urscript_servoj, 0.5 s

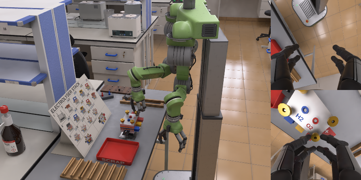R joints -45 -43 86 59 52 -137 152, 304 27 123, -5 -4 -100, 57 -82 0, 23, tips 19 -20 147, 18 19 147, -18 9 143, -18 -7 143. L joints 78 -65 55 119 54 -140 -57, 113 347 130, 0 0 -100, -83 56 0, 93, tips 18 54 147, 18 -54 147, -18 -55 146, -18 55 147. Torso joints 823. Base. Camera 180 1517 1076, 8 -88 -48, -100 -8 -4
servoj([-0.7795, -0.7421, 1.5085, 1.0372, 0.9093, -2.3881, 2.6477]) # right
rq_move(208) # right
set_thumb([0.019, -0.020, 0.147]) # right
set_index([0.018, 0.019, 0.147]) # right
set_middle([-0.018, 0.009, 0.143]) # right
set_ring([-0.018, -0.007, 0.143]) # right
servoj([1.3565, -1.1374, 0.9578, 2.0833, 0.9468, -2.4514, -1.0003]) # left
rq_move(68) # left
set_thumb([0.018, 0.054, 0.147]) # left
set_index([0.018, -0.054, 0.147]) # left
set_middle([-0.018, -0.055, 0.146]) # left
set_ring([-0.018, 0.055, 0.147]) # left
set_torso([0.823])
set_base([0.000, 0.000, 0.0000])

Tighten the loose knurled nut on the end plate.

servoj([-0.7972, -0.6247, 1.3107, 1.1943, 0.9057, -2.4781, 1.5849]) # right
rq_move(203) # right
set_thumb([0.019, -0.021, 0.146]) # right
set_index([0.018, 0.021, 0.146]) # right
set_middle([-0.018, 0.018, 0.145]) # right
set_ring([-0.018, -0.018, 0.145]) # right
servoj([1.3568, -1.1387, 0.9602, 2.0838, 0.9486, -2.4529, -0.9995]) # left
rq_move(67) # left
set_index([0.018, -0.055, 0.147]) # left
set_ring([-0.018, 0.055, 0.146]) # left
set_base([0.000, 0.000, 0.0001])
